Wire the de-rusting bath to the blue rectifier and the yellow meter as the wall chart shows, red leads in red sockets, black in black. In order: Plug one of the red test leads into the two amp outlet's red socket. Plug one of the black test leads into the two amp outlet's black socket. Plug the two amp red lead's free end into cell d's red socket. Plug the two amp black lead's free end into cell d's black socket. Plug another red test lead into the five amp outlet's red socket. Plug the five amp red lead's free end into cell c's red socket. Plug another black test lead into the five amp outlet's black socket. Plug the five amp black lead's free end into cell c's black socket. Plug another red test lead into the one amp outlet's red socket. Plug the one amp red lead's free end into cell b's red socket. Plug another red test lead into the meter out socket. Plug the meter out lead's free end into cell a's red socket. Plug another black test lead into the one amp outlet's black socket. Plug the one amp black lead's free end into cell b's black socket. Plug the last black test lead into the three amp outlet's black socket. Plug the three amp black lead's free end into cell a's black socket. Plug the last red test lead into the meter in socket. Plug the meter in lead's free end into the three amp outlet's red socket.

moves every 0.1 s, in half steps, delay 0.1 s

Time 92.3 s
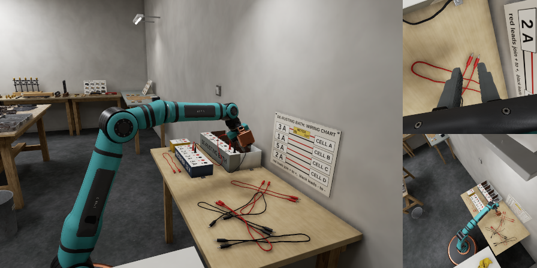C516 R563615554545589509587454516024

R576548412548548542500
R576550415549548541500
R574556424546546538500
R566568447538536532500
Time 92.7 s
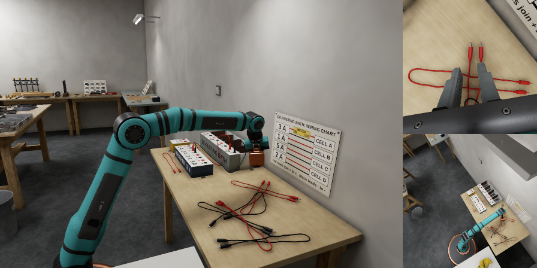C516 R578625538526593527595481476024

R552576475527526524500
R536570500516514512500
R519554512506506505500
R505526509
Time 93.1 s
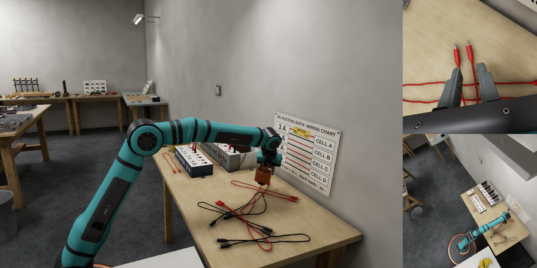C516 R588639533518590539591500459024

R499510504
hold
hold
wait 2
R495498504
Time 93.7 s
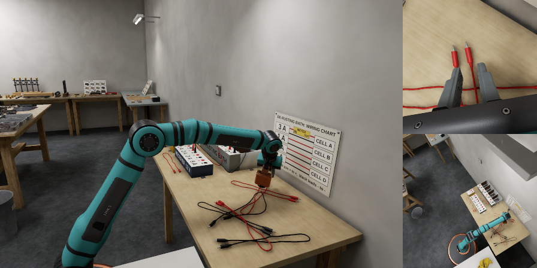C516 R588641534518590539591500459024

hold
hold
hold
R503518510503500500500
R508540519
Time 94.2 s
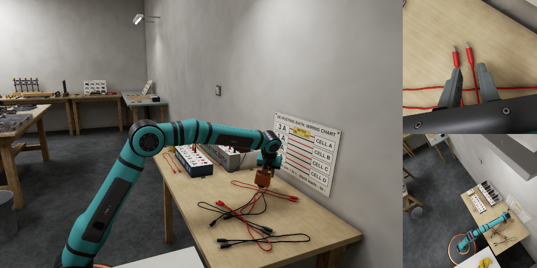C516 R588641535518590539591500459024

R512558527
R509556527501500498500
R507546523
R505538519
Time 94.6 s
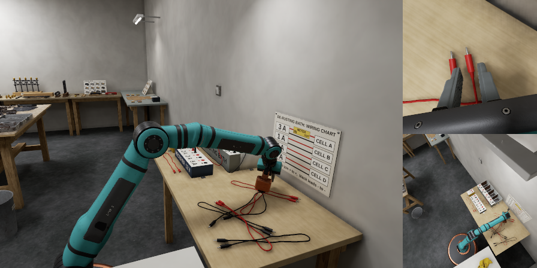C516 R590651539518590540591500459024

R503522512
hold
hold
R497496498500500500476
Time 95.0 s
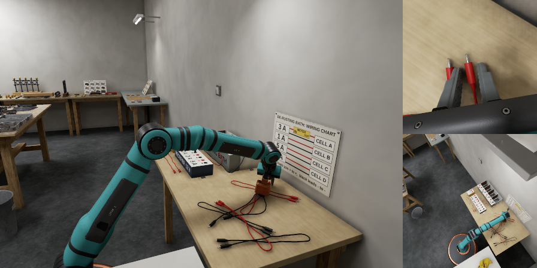C516 R591656541518590541591500459024

hold
hold
hold
hold
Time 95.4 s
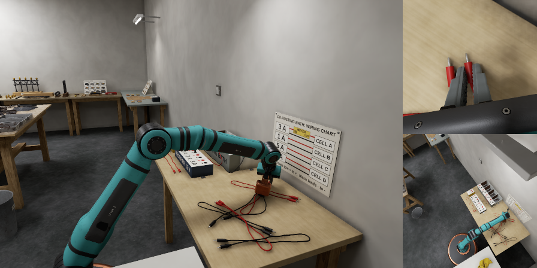C516 R591656541518590541591500459010

hold
R498472499500498497500
R497442498498496496500
R495402494493488487500
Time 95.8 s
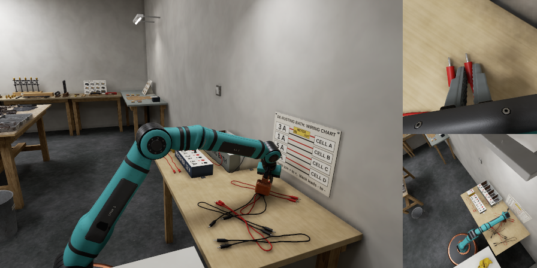C516 R591654541518589541592499460010

R490376490487480477500
R487358485480470464500
R484348478476462456500
R483346477470458451500
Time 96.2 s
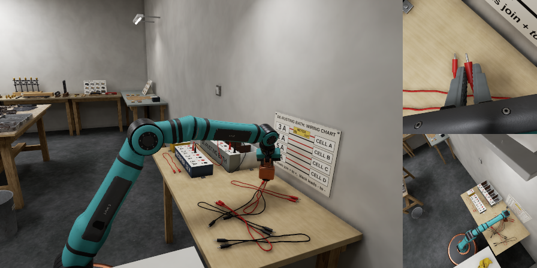C516 R589628538530589535595477479010

R482344474466456449500
R481344475462456448500
R481344472459456448500
R482342474458460450500
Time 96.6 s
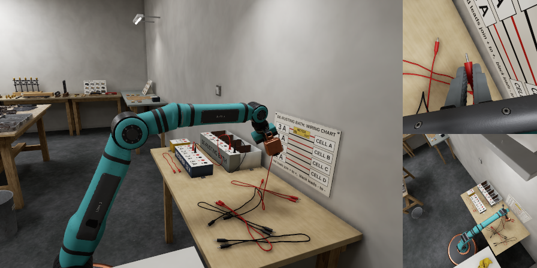C516 R587602534547584527586449510010

R483340477456462448500
R484340478455464450500
R486340479454464452500
R488340480451468452500
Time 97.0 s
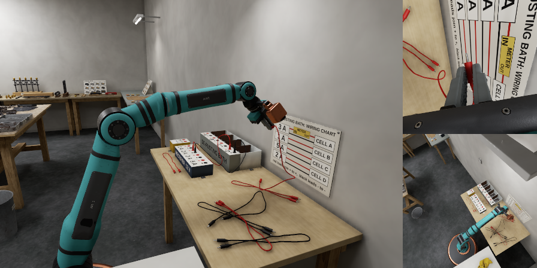C516 R584573529567572518559434547010

R489340484451470452500
R491336485448472452500
R493336487447476454500
R494336488447480454500
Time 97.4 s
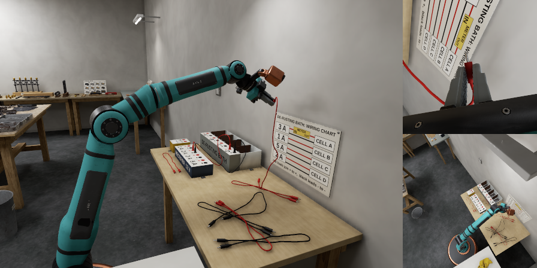C516 R582543526583555512527442577010

R496336492447482454500
R496336492444486454500
R499338492444490454500
R499348494449494458500
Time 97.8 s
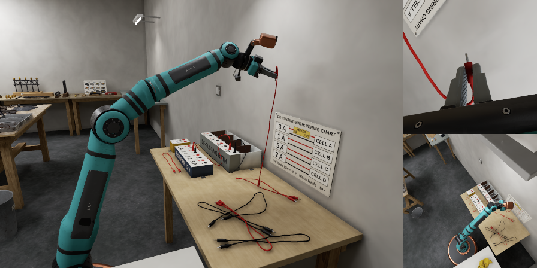C516 R581508524596529505503474596010

R499364494455498463500
R498394496466500471500
R498426499476500479500
R498458499
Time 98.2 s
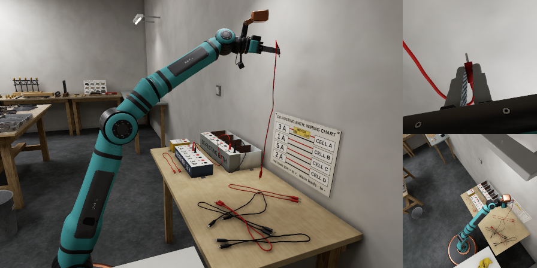C516 R581489523599512501499496600010

hold
hold
hold
hold
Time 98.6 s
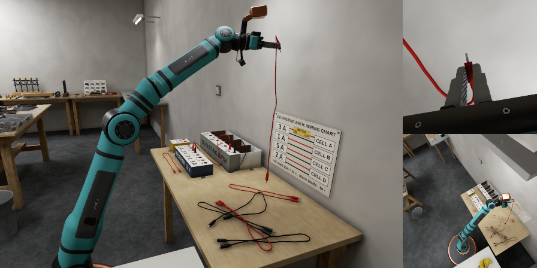C516 R581486523600509501499500600010

hold
R497498498498500499500
hold
hold
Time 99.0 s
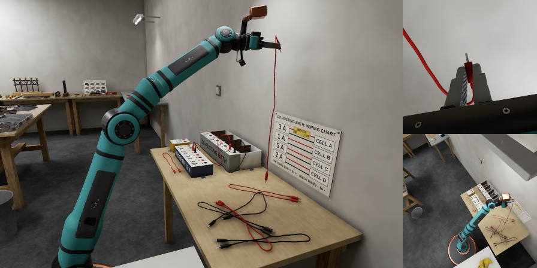C516 R581486523600509501499500600010

hold
hold
hold
hold
